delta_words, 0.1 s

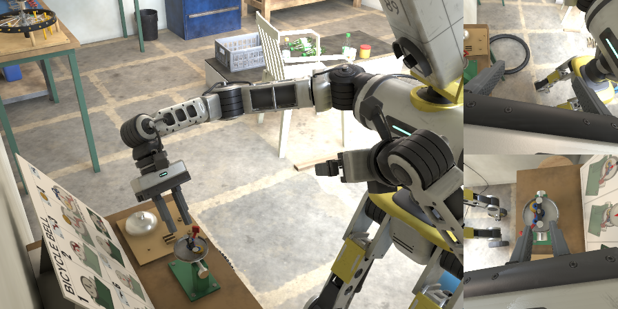R -119 643 705, 38 79 -49, -77 -3 -64, 27. L 204 453 637, -14 60 79, 98 0 18, 110. Camera 1621, -1 56 83, 100 1 0

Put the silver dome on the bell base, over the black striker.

R left 14 down 5 away 17 tipaway 3 ccw 8 tipleft 3 L right 0
